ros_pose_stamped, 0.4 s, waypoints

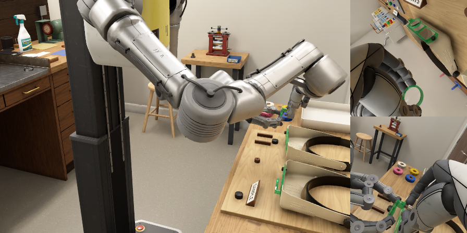R 546 16 1053, -28 21 -94, -3 97 23, 1, tips 18 39 123, 19 65 124, 7 47 75, -11 44 67. L 518 18 1029, 99 12 -12, -9 98 17, 30, tips 14 -24 134, 24 -71 135, 7 -70 135, -11 -47 60. Base. Camera 571 -1009 1466, -33 85 -40, 93 36 0
right_pose: {position: {x: 0.5464, y: 0.0162, z: 1.0533}, orientation: {x: 0.032, y: -0.984, z: -0.110, w: 0.138}}
right_gripper: {position: 0.0011}
right_thumb: {thumb_x: 0.0177, thumb_y: 0.0386, thumb_z: 0.1225}
right_index: {index_x: 0.0185, index_y: 0.0650, index_z: 0.1243}
right_middle: {middle_x: 0.0068, middle_y: 0.0469, middle_z: 0.0750}
right_ring: {ring_x: -0.0106, ring_y: 0.0436, ring_z: 0.0673}
left_pose: {position: {x: 0.5175, y: 0.0182, z: 1.0292}, orientation: {x: 0.022, y: 0.750, z: 0.096, w: 0.655}}
left_gripper: {position: 0.0297}
left_thumb: {thumb_x: 0.0143, thumb_y: -0.0243, thumb_z: 0.1338}
left_index: {index_x: 0.0240, index_y: -0.0705, index_z: 0.1348}
left_middle: {middle_x: 0.0067, middle_y: -0.0698, middle_z: 0.1348}
left_ring: {ring_x: -0.0107, ring_y: -0.0466, ring_z: 0.0604}
base: {forward: 0.0000, left: 0.0000, turn_left: 0.000}

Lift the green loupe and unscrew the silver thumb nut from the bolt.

right_pose: {position: {x: 0.5472, y: 0.0146, z: 1.0522}, orientation: {x: 0.030, y: -0.988, z: -0.059, w: 0.138}}
right_gripper: {position: 0.0055}
right_thumb: {thumb_x: 0.0166, thumb_y: 0.0351, thumb_z: 0.1224}
right_index: {index_x: 0.0184, index_y: 0.0676, index_z: 0.1239}
right_middle: {middle_x: 0.0068, middle_y: 0.0470, middle_z: 0.0756}
right_ring: {ring_x: -0.0106, ring_y: 0.0436, ring_z: 0.0677}
left_pose: {position: {x: 0.5164, y: 0.0248, z: 1.0302}, orientation: {x: 0.117, y: 0.735, z: 0.176, w: 0.645}}
left_gripper: {position: 0.0145}
left_thumb: {thumb_x: 0.0133, thumb_y: -0.0613, thumb_z: 0.1208}
left_index: {index_x: 0.0219, index_y: -0.0480, index_z: 0.1258}
left_middle: {middle_x: 0.0063, middle_y: -0.0560, middle_z: 0.1290}
left_ring: {ring_x: -0.0107, ring_y: -0.0466, ring_z: 0.0605}
